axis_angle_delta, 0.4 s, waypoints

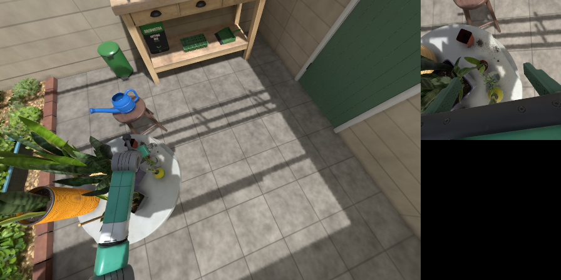R 442 368 849, 43 29 -85, 56 -83 0, 110. Camera 256 3 1529, 36 2 -93, 5 -100 0

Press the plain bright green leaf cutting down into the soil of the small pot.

position: 0.3 0.3 0.1
